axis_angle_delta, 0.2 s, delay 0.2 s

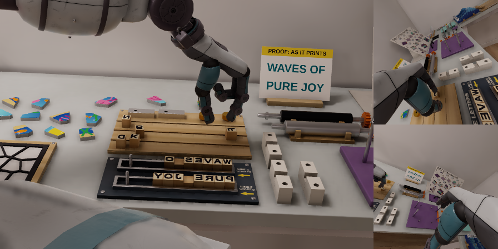R 774 -385 314, 0 0 -100, 100 0 0, 119, tips 21 -14 152, 30 130 154, 6 130 155. L 903 -15 78, 0 0 -100, -67 74 0, 13, tips 22 -34 154, 23 -81 155, 9 -54 93. Camera 26 -273 502, 84 32 -45, 37 -93 5

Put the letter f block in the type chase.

right position: 0.0 0.0 -0.1; rotation: 0.74 0.66 0.12 0.1
left position: 3.3 -1.1 -1.9; rotation: -0.04 -0.01 -1.00 11.4; gripper: 1.4; thumb: 0.0 0.0 0.0; index: 0.1 -0.1 0.0; middle: 0.0 0.0 0.0
